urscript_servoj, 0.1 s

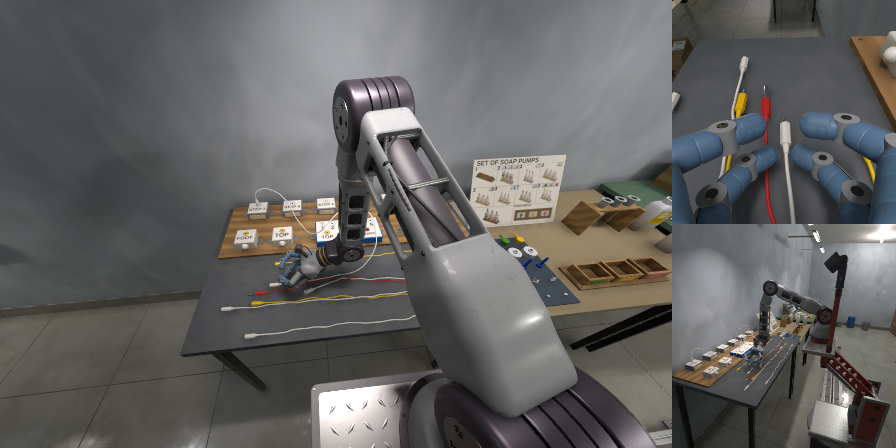R joints -13 62 117 -78 -60 91, 647 316 57, -1 87 -50, 100 1 0, 22, tips 18 -19 131, 18 19 130, -18 13 147, -18 -13 147. Torso joints 517. Base. Head -6 45. Camera 231 182 692, 71 -7 -70, -10 -100 0
servoj([-0.2262, 1.0888, 2.0371, -1.3647, -1.0433, 1.5870])
rq_move(210)
set_thumb([0.018, -0.019, 0.131])
set_index([0.018, 0.019, 0.130])
set_middle([-0.018, 0.013, 0.147])
set_ring([-0.018, -0.013, 0.147])
set_torso([0.517])
set_base([0.000, 0.000, 0.0000])
set_head([-0.1000, 0.7801])

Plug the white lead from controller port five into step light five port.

servoj([-0.2317, 1.0950, 2.0311, -1.3594, -1.0427, 1.5861])
set_index([0.018, 0.020, 0.131])
set_base([0.000, 0.000, 0.0003])
set_head([-0.1013, 0.7796])
